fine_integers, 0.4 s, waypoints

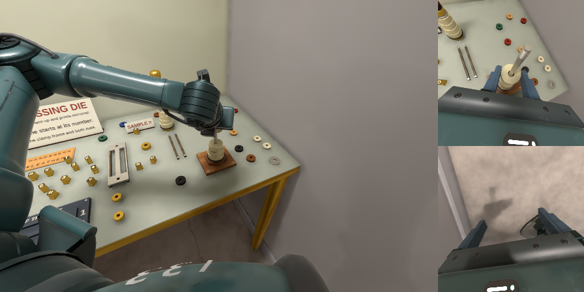R -31 -373 320, -19 -5 -98, -81 58 13, 110. L 498 194 976, 69 16 -71, 22 -98 0, 41. Base. Head 21 42. Camera 107 30 1274, 69 27 -67, 36 -93 0
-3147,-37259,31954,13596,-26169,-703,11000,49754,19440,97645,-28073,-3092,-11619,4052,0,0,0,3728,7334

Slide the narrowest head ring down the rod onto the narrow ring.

-3178,-37233,31934,13596,-26169,-708,11000,49624,19444,92451,-28080,-3076,-11623,3208,-21,-12,-1,3721,7309
